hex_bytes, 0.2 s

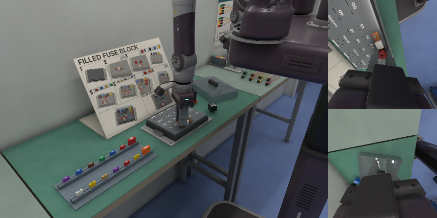R 331 422 1188, 0 100 0, 73 0 -69, 26. L 65 489 787, 0 100 0, 28 0 -96, 23. Base. Camera 554, 0 49 87, 100 -1 0

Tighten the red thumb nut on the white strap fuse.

800800800800800800B9B800800800800800800FFF800800800
